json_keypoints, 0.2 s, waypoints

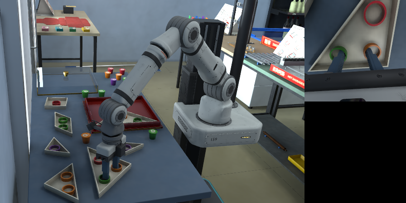R 358 -519 800, -1 1 -100, -75 66 1, 49. Base. Camera 1274 -683 1478, -87 27 -40, 26 96 9
{"arm": {"points": [358.8, -519.7, 919.8, 384.0, -541.4, 799.5, 332.3, -495.8, 800.2]}, "base": [0.0, 0.0, 0.000]}

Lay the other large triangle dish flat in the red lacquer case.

{"arm": {"points": [358.7, -519.5, 925.1, 380.4, -538.3, 804.9, 336.0, -499.0, 805.4]}, "base": [0.2, 0.0, 0.000]}
